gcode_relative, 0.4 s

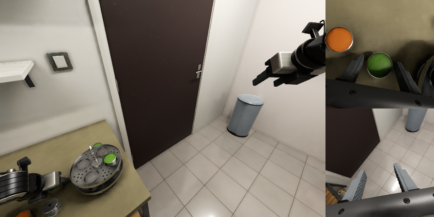R 469 -416 406, 69 -18 -71, -26 -97 0, 57. L 435 384 32, 47 16 -87, 33 -95 0, 64. Base. Camera 129 -12 544, 84 -12 -53, -14 -99 0

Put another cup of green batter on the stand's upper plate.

T2 G91 G1 X0.0 Y0.6 Z0.0 A0.0 B0.0 C0.0 S24.0
